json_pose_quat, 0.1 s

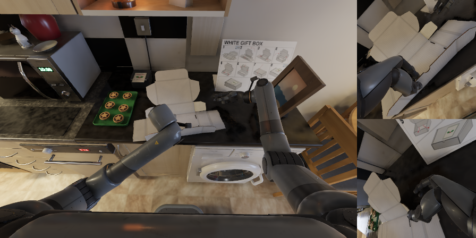R 666 -210 78, -15 97 -20, 81 0 -58, 51, tips 17 13 123, 27 81 125, 6 81 124, -13 40 67. L 465 38 50, -14 -1 -99, -99 2 14, 0, tips 18 -38 123, 24 -52 124, 6 -49 123, -14 -43 56. Base. Head 1 52. Camera 124 1 590, 61 1 -79, 1 -100 0
{"right": {"position": [0.666, -0.210, 0.078], "rotation": [0.584, -0.663, -0.401, -0.240], "gripper": 0.051, "thumb": [0.017, 0.013, 0.123], "index": [0.027, 0.081, 0.125], "middle": [0.006, 0.081, 0.124], "ring": [-0.013, 0.040, 0.067]}, "left": {"position": [0.465, 0.038, 0.050], "rotation": [0.052, 0.697, -0.714, -0.045], "gripper": 0.000, "thumb": [0.018, -0.038, 0.123], "index": [0.024, -0.052, 0.124], "middle": [0.006, -0.049, 0.123], "ring": [-0.014, -0.043, 0.056]}, "base": [0.000, 0.000, 0.000], "head": [0.014, 0.914]}

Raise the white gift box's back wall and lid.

{"right": {"position": [0.667, -0.211, 0.077]}, "left": {"position": [0.463, 0.038, 0.040], "rotation": [0.054, 0.725, -0.685, -0.049], "thumb": [0.020, -0.067, 0.109], "index": [0.023, -0.038, 0.117], "middle": [0.006, -0.041, 0.118], "ring": [-0.013, -0.043, 0.057]}, "base": [0.000, 0.000, -0.001]}
